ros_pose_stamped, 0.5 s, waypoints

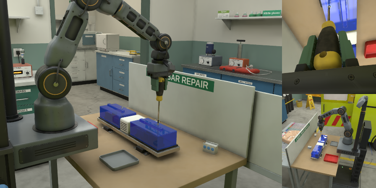R 484 -72 270, 1 1 -100, -100 4 -1, 33. Base. Camera -241 -951 513, 57 79 -23, 81 -58 2
pose: {position: {x: 0.4835, y: -0.0721, z: 0.2701}, orientation: {x: -0.693, y: 0.721, z: 0.000, w: 0.005}}
gripper: {position: 0.0327}
base: {forward: 0.0000, left: 0.0000, turn_left: 0.000}

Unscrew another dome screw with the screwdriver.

pose: {position: {x: 0.4835, y: -0.0721, z: 0.2641}, orientation: {x: -0.652, y: 0.758, z: 0.000, w: 0.003}}
gripper: {position: 0.0164}
base: {forward: 0.0002, left: 0.0000, turn_left: 0.000}
